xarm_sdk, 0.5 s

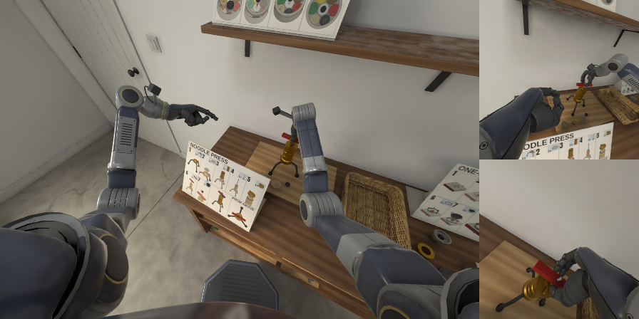R 686 -180 271, -1 0 -100, 91 -42 -1, 25, tips 15 27 124, 24 67 125, 6 67 125, -10 42 60, -22 40 53. L 544 192 408, -26 -67 -69, -93 36 0, 0, tips 33 -78 95, 28 -110 122, 5 -40 64, -10 -37 59, -22 -37 55. Base. Head 7 52. Camera 110 10 802, 61 7 -79, 12 -99 0
right.set_servo_cartesian([686.2, -180.1, 270.6, -179.7, 0.1, 65.3])
right.set_gripper_position(219)
right.move_thumb(14.8, 27.3, 123.7)
right.move_index(23.7, 67.3, 125.2)
right.move_middle(6.0, 66.8, 124.7)
right.move_ring(-9.8, 41.6, 59.9)
right.move_little(-21.7, 39.7, 53.4)
left.set_servo_cartesian([543.6, 192.3, 408.1, -179.9, -46.1, -111.4])
left.set_gripper_position(0)
left.move_thumb(32.8, -77.9, 94.8)
left.move_index(28.3, -110.0, 121.5)
left.move_middle(5.2, -40.1, 64.0)
left.move_ring(-9.6, -37.2, 58.6)
left.move_little(-22.0, -37.5, 54.5)
base.move(0.0, 0.0, 0.0)
head.move(6.9, 51.6)

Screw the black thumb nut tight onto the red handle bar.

right.set_servo_cartesian([667.8, -174.9, 305.2, -179.9, -0.5, 73.5])
right.set_gripper_position(507)
right.move_thumb(14.8, 10.5, 124.7)
right.move_index(23.7, 83.3, 125.2)
right.move_middle(6.0, 83.1, 125.7)
right.move_ring(-9.7, 39.5, 65.4)
right.move_little(-20.7, 38.8, 59.4)
left.set_servo_cartesian([543.7, 192.4, 408.0, -179.9, -46.1, -111.4])
left.move_thumb(33.0, -77.7, 95.3)
left.move_index(28.2, -110.3, 121.3)
left.move_middle(5.2, -40.7, 63.5)
left.move_ring(-9.5, -37.1, 59.2)
left.move_little(-22.0, -37.3, 54.1)
base.move(0.0, -0.1, 0.0)
